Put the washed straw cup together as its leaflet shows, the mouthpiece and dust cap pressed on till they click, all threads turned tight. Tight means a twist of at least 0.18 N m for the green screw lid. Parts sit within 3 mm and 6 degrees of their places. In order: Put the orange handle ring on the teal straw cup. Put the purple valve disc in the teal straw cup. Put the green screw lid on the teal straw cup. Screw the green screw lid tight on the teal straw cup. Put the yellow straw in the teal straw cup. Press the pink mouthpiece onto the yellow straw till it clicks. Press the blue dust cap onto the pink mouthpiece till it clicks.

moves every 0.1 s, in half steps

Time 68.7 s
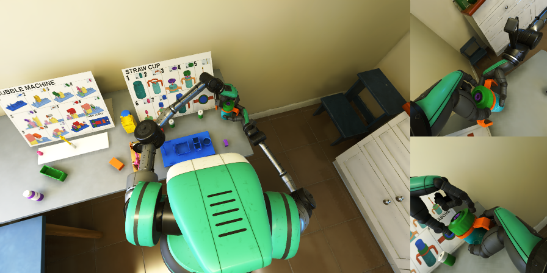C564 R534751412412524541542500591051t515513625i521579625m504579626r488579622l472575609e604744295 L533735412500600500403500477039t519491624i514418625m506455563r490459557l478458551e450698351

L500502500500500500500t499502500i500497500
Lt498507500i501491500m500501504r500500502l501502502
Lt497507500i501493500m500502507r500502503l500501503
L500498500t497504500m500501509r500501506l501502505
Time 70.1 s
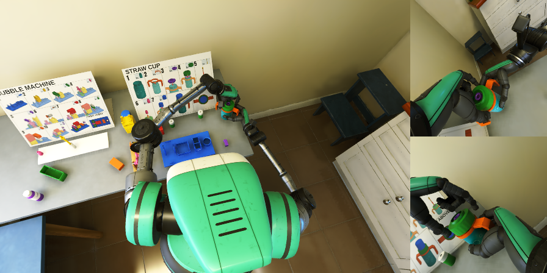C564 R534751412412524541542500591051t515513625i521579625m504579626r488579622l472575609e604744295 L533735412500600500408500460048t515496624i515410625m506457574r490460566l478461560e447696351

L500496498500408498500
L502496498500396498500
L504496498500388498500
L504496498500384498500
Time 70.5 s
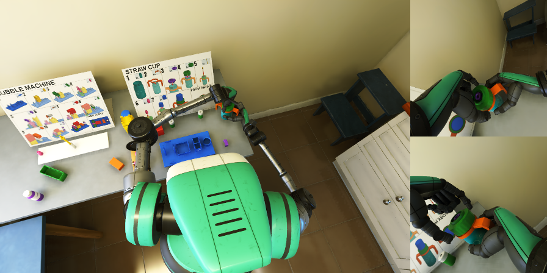C564 R534751412412524541542500591051t515513625i521579625m504579626r488579622l472575609e604744295 L533735412500600499455499411048t515496624i515410625m506457574r490460566l478461560e446692351

L502498498500384500500
L500498500500384500500
L500498498500382502500i500502500
L500498498500394502500t500494500i500508500e617490479
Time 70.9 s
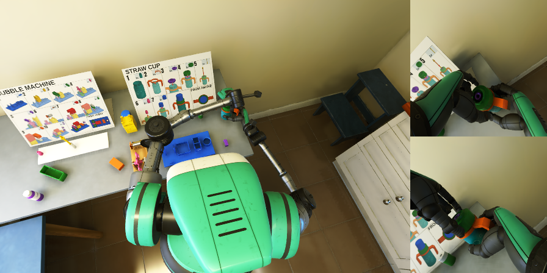C564 R534751412412524541542500591051t515513625i521579625m504579626r488579622l472575609e604744295 L533735412501600500534499406047t515496624i515411625m506457574r490460566l478461560e464691351

L502498496500414502500t500489500i500512500
L500498496500444502500t500489500i500506500
Lt500501500
Rt502528495r500496499 Lt500490499i501515499m500500498r500499499l501499499
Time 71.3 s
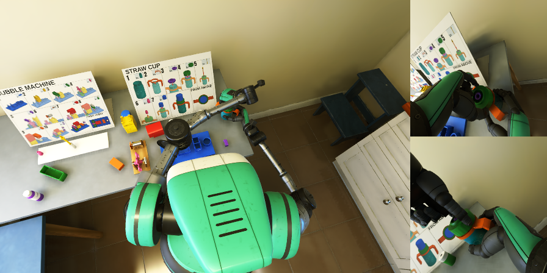C564 R534751412412524541542500591052t514512624i521578625m504579626r488579622l472575609e604744295 L534735412500600500570500428037t515488625i515417625m506457574r490460566l478461560e479689347

Lt502474496i503532494m500500497r500500497l501500497
L500502500500518500500t503459489i505542487m500500497
L502502498500544500500m500500497r500500497l501500497
L500502500498576500500t503457487i502543485m500500497r500500497l501500497
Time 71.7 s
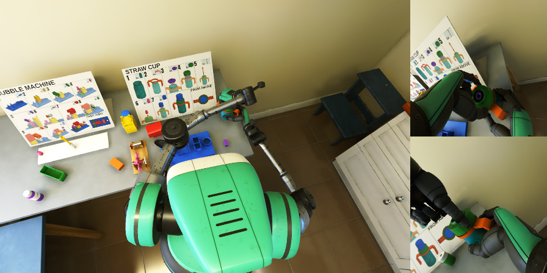C564 R534751412412524541542500591051t515512625i521579625m504579626r487578622l472575609e604744295 L534735412500600500560500420032t512486624i526421626m506457571r490460563l479461557e474690349

Rt501529494i500484498r500497500 L498502500498598502500t508458487m500500497r500500497e391502522
L498504500498610502500t513460488m500500497r500500497l500500498
L498504500500614500500t512464490i499538488m500500497r500500497l500500498
L498504500500614500500t508470493i500531492m500500497l500500498e411514500
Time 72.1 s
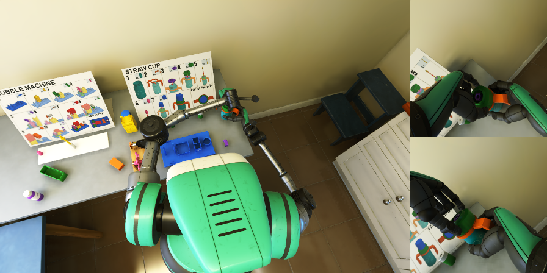C564 R534751412412524541542500591051t515512625i521578625m504579626r487579622l472575609e604744295 L533735412499600499492499400034t517487625i516420625m506457567r490460559l479461554e454691352

Rt501527495i499485498 L498506502500612500500t504477496i501524495m500500497r500499498l500499498
L498506502500600500500t499482498i502518498m500500497
Rt502526496i500486498 L498506502500584498500t497487499i502514499m500499498r499499499l500499499
L500504502500554498500t496489499i502512499r499499499l500499499
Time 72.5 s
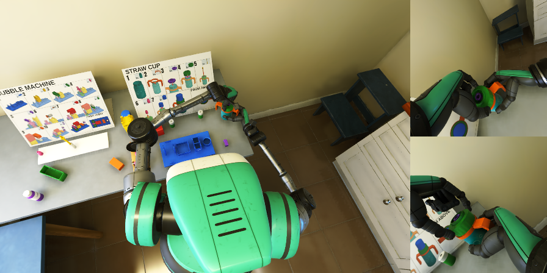C564 R534751412412524541542500591051t514512625i521578626m504579626r487579622l472575609e604744295 L533735411499600500430499429035t520488624i513420625m506456563r490459558l479460552e444694351

Rt501524496i500487498m500492498 L500504502500524498500t496485498i502516498m500499499
Lt496476496i504524496m500499500r500498499l500499499
Lt496466493i505533492
Lt496466492i506534491
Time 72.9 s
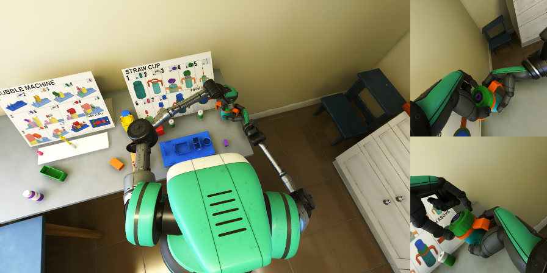C564 R534751412412524541542500591052t515512625i521578626m504579625r487578622l472575609e604745295 L533735412500600500423500436035t521488624i513421625m506455563r490458556l478459551e444695351

L500504502500506500500t495467492i506533491
L500504502500516500500t494469493i505531492
L500506500500526500500t493471494i504530493
L500506500500532500500t493472494i504529493
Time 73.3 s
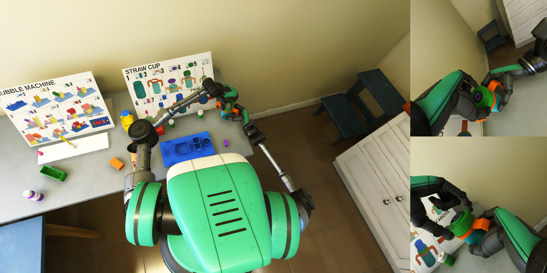C564 R534751412412524541542499591051t515512625i521578625m504579625r487578622l472575609e604745295 L533735411500600500416500446035t521488624i513421625m506455563r490457556l478459551e445696351

L500506502500530500500t491475496i504526495r500499499
L500506502500520500500t490478496i504523495m500500499
Lt488480497i505521497
Lt487481497i505520497
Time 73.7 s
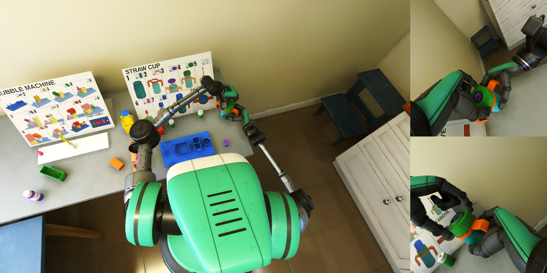C564 R534751412412524542543499590051t515512625i521578625m504579625r487578622l472575609e603745295 L533735412500600500411500455035t522488624i514421625m506455562r490457556l478459551e446697351

Lt487480496i505521496
Rt500522496i500488498m501494499 Lt494478497i504522496
Rt500510499i500495499m500497499r500499500 Lt495490499i501510499
Rt500499500i500501500m500501500r500501500 Lt501500500i499500500
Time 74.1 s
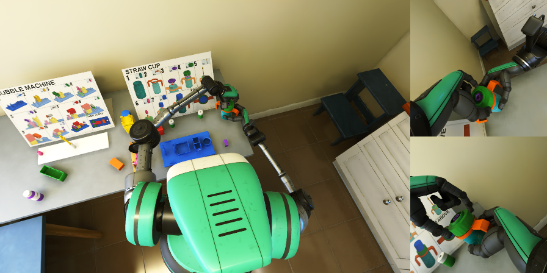C564 R534751412412524542543500590052t515512625i521579625m504579625r487578622l472575609e603745295 L533735412500600500411500455036t522489624i514421625m506455562r490457556l478459551e446697351

Rt500499500l500501500 Lt500501500i500499500
Rt500498500i500501500m500501500r500502500l500502500 Lt499501500i500498500
Rt500498500i500502500m500502500r500503500l500504500 Lt499502500i500498500
Rt500496500i500504500m500504500r500504500l500505500 L500500500t499503500i500496500
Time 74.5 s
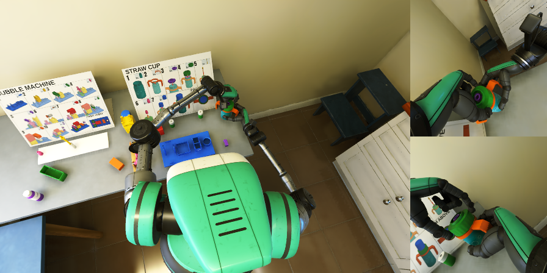C564 R534751412412524541542500591057t515509625i521581625m504581625r487581622l472577609e604744295 L533736412500600500410500456040t522492624i514418625m506455562r490457556l478459551e446697351

Rt500493499i500509500m500509500r500510500l500514500 Lt496507500i500492500m500501505r500502504l500500503
Rt500495499m500507500 Lt495506500i501493500m500502507l500501503
Rt500497500i500505500 Lt495502500m500501508r500502507l501502506
Rt500500501i500501500l500502499 Lm500500506r500500504l500501503
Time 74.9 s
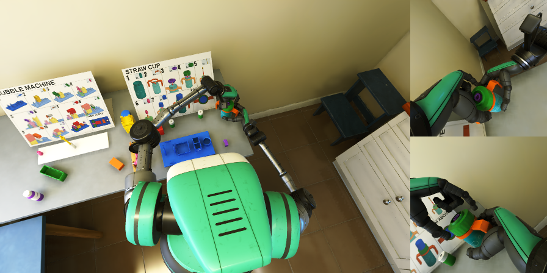C564 R534751412412524541542500591071t515503624i521589625m504589625r487590622l472590609e604744295 L533736412500600500410500456048t517497624i515411625m506457570r490459561l479460555e446697351

R509492493t500495500i500505500m500506500r500506500l500506498 L500492500t498499500m500500505r500500504
R522484486i500506500l500507497 L500480500l500500502
R532476479498500500500m500505500 L494462497r500500502e494476501
R535472478 L485448494m500500501r500500502
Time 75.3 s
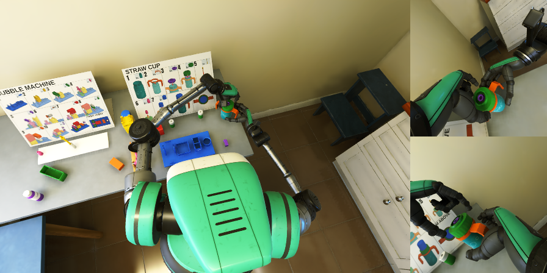C564 R538748410412525540542501591081t515499624i521595625m504595625r487595622l473593608e608742293 L532731412500600500410500456047t516496624i515411625m506457574r490459564l478460558e446695351

R541464478500498500500 L455438489502500502500l500500502
R545458477 L426440482504500502500r500501501
R551450476e559442480 L400450477504500502500r500501501
R551446474 L390464474504500502500t499499500i500501500l501501501
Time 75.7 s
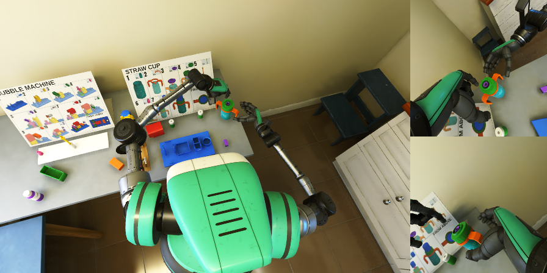C564 R548739405412525540541500591081t515499624i521595625m504595625r487595622l473593608e618734289 L517720408498600503410500456047t515496624i515411625m506457574r490460566l478460559e434691349

R547450477 L386480473504500502500t499493500i500507500
R538460482 L384494473504500502500t500488500i500512500e402502455
R523476489 L384500473504500502500t500488500i500512500
L382500473504500502500t500489500i500512500
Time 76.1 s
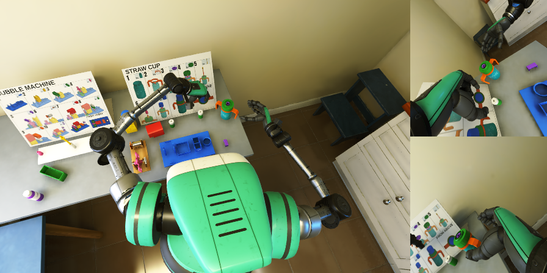C564 R555732402412525540541501591081t515499624i521595625m504595625r487595622l473593608e626725285 L494718402497600507410501456030t515485624i515423625m506457574r490460566l479461560e414691340

R500498498 L382500473502500504500t500491500i500512500
L382500473502500504500t500491500i500511500
L384500473504500502500t500491500i500505500
L385502471504500502500t501500500i500503500
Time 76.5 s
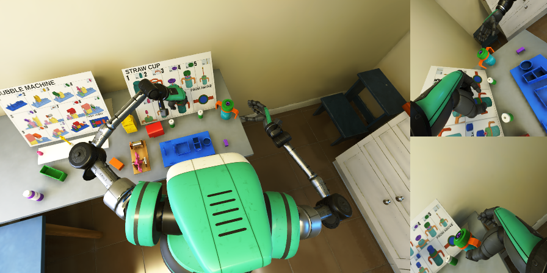C564 R555732402412524540541501591081t515499624i521595625m504595625r487595622l473593608e626724285 L471718397495599511410500456014t515474624i515434626m506457574r490460566l479461560e398692326

L383500471504500504500t501489497i502514496m500500498r500500498l500499498e440490421
L382500473504500504500t500498500i500502500m500499500r499500500l500499500e447486418
L382500473504500502500t500493498i501506498m500499500l500500499
L384500473504500502500t500505501i499494502m500500501r500500501l500500501
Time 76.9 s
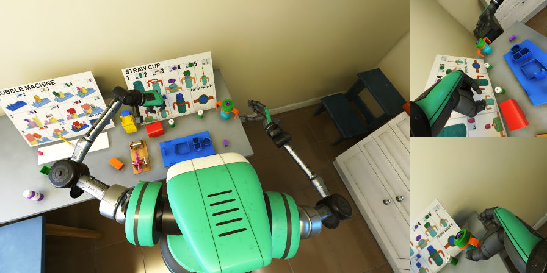C564 R555732402412524540541500591081t515499624i521595625m504595625r487595622l473593608e626724285 L451718392493599514410500456007t515470624i516439624m506456574r490460566l479461559e387690310

L383500471504500504500t500499500i499500500
L385500471504500504500t501489498i502510497m500500498r500499498l500500499
L385500471504500502500t500499501i500498501m499500500r500499500l501500500
L384500473504500502500i499495501m500500501r500500501
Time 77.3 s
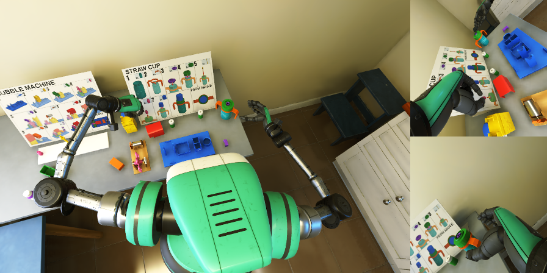C564 R555732402411524540541500591081t515499624i521595625m504595625r487595622l473593608e626724285 L425718385492598517410500456002t516466623i517442624m506456573r490459565l479461559e382687293

L384500473504500504500r500500501l500500501
L385500471504500504500
L385502471504500504500e495494451
L385502471504500502500
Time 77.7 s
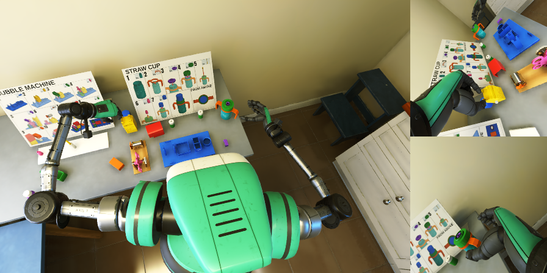C564 R555732402412524540541500591081t515499624i521595625m504595625r487595622l473593608e626724285 L402718380489597521410500456009t515470625i515436625m507456575r490459566l478461560e381685282

L385500471504500502500
L385500471504500504500
L386500471504500504500
L386500471504498502500
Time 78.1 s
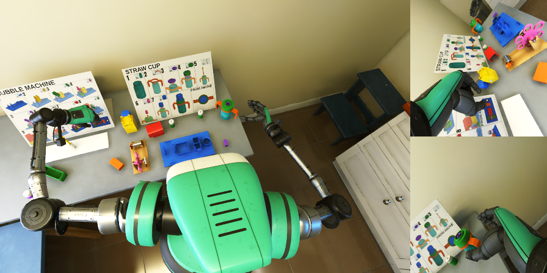C564 R555732402412524540541500591081t515499624i521595625m504595625r487595622l473593608e626724285 L378718374488596524410500456009t515470625i515436625m507456575r490459566l478461560e381684276

L386502471504498502500
L386502471506500505500
L388506471
L390512474504500504500
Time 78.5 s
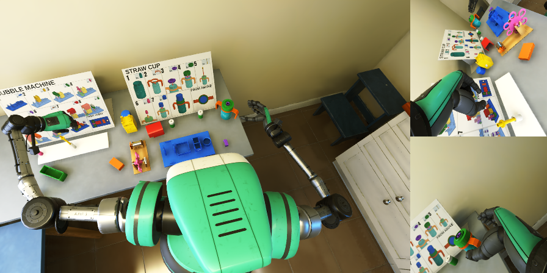C564 R555732402412524540541500591081t515499624i521595625m504595625r487595622l473593608e626724285 L355719368487595528410500456009t515470625i515436625m507456575r490459566l478461560e380684277

L406518477
L428520482502500504500
L457514489502500502500
hold
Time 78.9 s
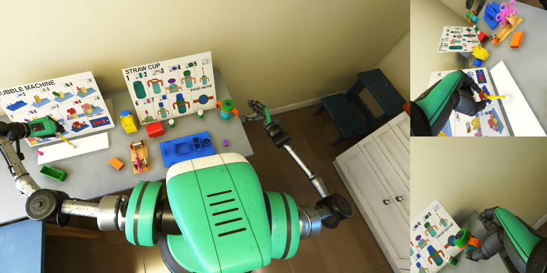C564 R555732402412525540541500591081t515499624i521595625m504595625r487595622l473593608e626724285 L342722365486594530410500456009t515470625i515436625m507456575r490459566l478461560e381685283

L498500500
hold
hold
L502514502500498502500
L502528504500496502500t499496500i500502500
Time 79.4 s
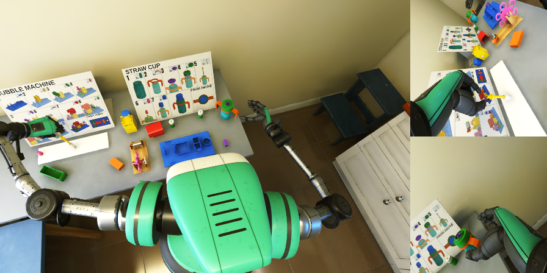C564 R555732402412524540541500591081t515499624i521595625m504595625r487595622l473593608e626724285 L342723365485594530410499455009t515470625i515436625m507456575r490459566l478461560e381685283

L502534502t500494500i501504500
L500528500502498500500t500494500
L500518498t500495500i500504500
L500506500i500504500
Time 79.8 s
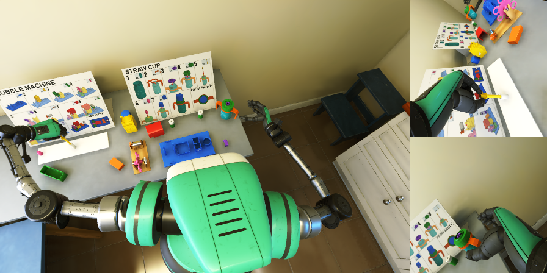C564 R555732402412524540541500591081t515499624i521595625m504595625r487595622l473593608e626724285 L342729366484594530411499454001t515464625i516440625m507456575r490459566l478461560e380685281

Lt500498499i500501500
Lt501493498i501506498m500500498r500500498l501500498
Lt501492498i501507498m500500497r500500497
Lt500495499i500504499l501500497
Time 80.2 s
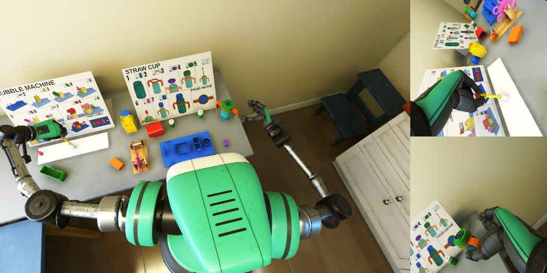C564 R555732402412524540541500591081t515499624i521595625m504595625r487595622l473593608e626724285 L342729366484594530411499454000t516461624i516443625m507456573r490459565l479461558e380685282

Lm500500497r500500497
Li501504499m500500497r500500497l500500498
Lm500500497l500500498
Lt500495499i501505499m500500497r500499498l500499498
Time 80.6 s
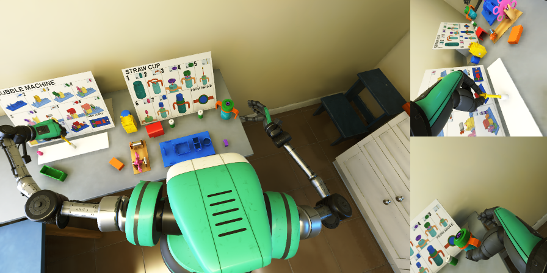C564 R555732402412524540541500591081t515499624i521595625m504595625r487595622l473593608e626724285 L342729366484594530411499454000t515461624i516443625m507456570r490460561l479461556e380685282

Lm500500497r500499498
L500484500l500499499
L500456500
L508434501t500496499i500504499
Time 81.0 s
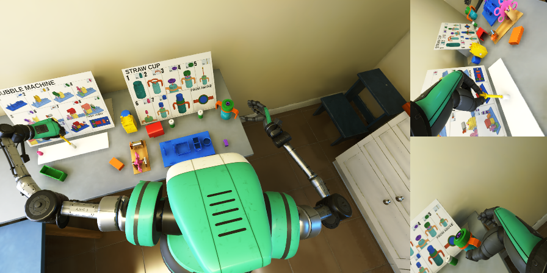C564 R555732402412524540541500591081t515499624i521595625m504595625r487595622l473593608e626724285 L342725366484594530411499454000t515461625i516443626m507456567r490459560l478459554e381685282

L522424504500502498500t500497499i500503499m500500501r500500501
L549432512500506498500t500498499i500502499m500500502l501501501
L580452521500510500500m500500503r500500502l501501502
L602470525500512500500t500498499i500502499r500500502e498502478
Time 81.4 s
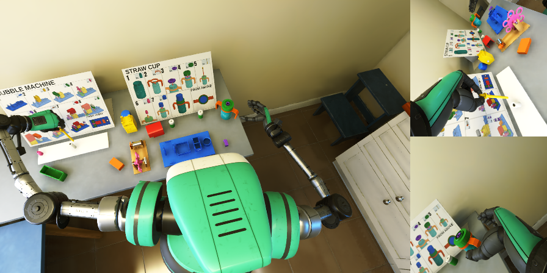C564 R555732402412524540541500591081t515499624i521595625m504595625r487595622l473593608e626724285 L349713367485594530410500456000t515461624i516442626m507456568r490459560l479460555e381684281

L610474526500512498500m500500502r500500502l500500502
L610474526500512498500t500495498i501506498l500500501
L610476526500512498500t500493498i501507498m500500498r500500498l500500499
L612476529500512498500m500500497l500500498
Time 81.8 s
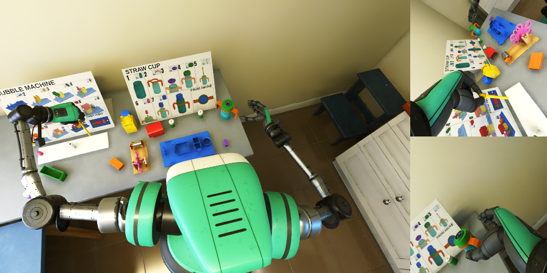C564 R555732402412524540541500591081t515499624i521595625m504595625r487595622l473593608e626724285 L374708373488594531406499465000t515461624i516443625m507456570r490459562l479460556e380684279

L612476529500512498500i501507498r500500497
L612478527500514498500m500500497r500499497l500499498
L612480527500514498500
L612482527500512498500i501506498m500500498l500499498
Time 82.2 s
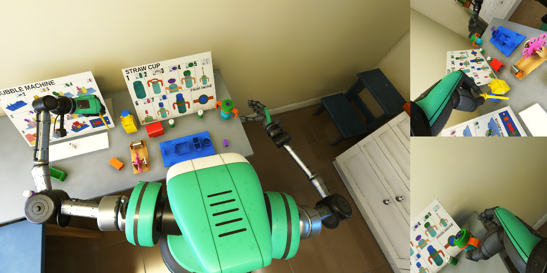C564 R555732402412524540541500591081t515499624i521595625m504595625r487595622l473593608e626724285 L393704378490594532404499472000t515461624i516443625m507456567r490459559l478460554e381685283

L612486527500512498500
L612488527502512498500t501495498i501505498
L612492527500512498500l501500500
L614492527500512498500
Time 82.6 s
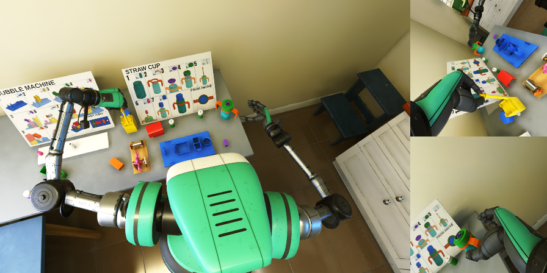C564 R555732402412524540541500591081t515499624i521595625m504595625r487595622l473593608e626724285 L419701384494594532402500481000t515461624i516443625m507456565r490458558l478459553e382686293

L614492527500514498500t500494498i501506498
L614492527500514498500
L612492527500512498500
L612492527502512498500e531500568
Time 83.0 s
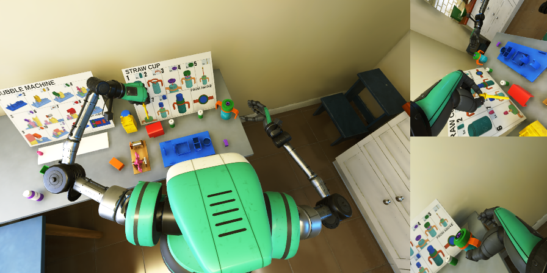C564 R555732402412524540541500591081t515499624i521595625m504595625r487595622l473593608e626724285 L442700390497595532400500490000t515461624i516443625m507456565r490458558l479459553e387688308

L614492527502512498500m500500499r499499499
L614492525500512500500l500500499
L614494525500512500500
L612494525500512498500
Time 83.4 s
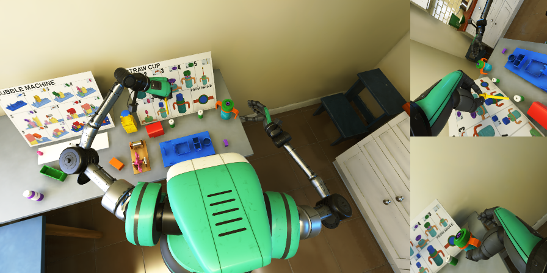C564 R555732402412524540541500591081t515499624i521595625m504595625r487595622l473593608e626724285 L464698395500595532400501499000t515461624i516443625m507456565r490457557l479459552e396688323

L612494527502512498500
L612492527502512498500e567488564
L612492525502512500500e574484561
L612492525500512500500e578484555
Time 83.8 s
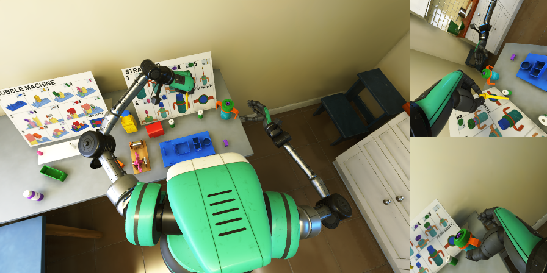C564 R555732402412524540541500591081t515499624i521595625m504595625r487595622l473593608e626724285 L487697401503595532400501507000t515461624i516443625m507456565r490457557l478459552e410686337

L612494525500512498500
L612494525502512498500
L612492525502512498500
L612496527502512500500
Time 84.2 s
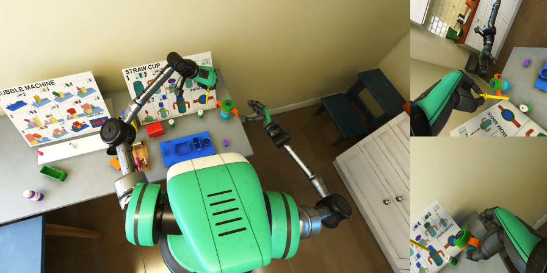C564 R555732402412524540541500591081t515499624i521595625m504595625r487595622l473593608e626724285 L510696407507595531401502516000t515461624i516443625m507456565r490457557l478459552e428683347

L610502526502512500500e604482526
L598510523502510500500e593488514
L576514519502508498500e574492508
L547510511502506498500
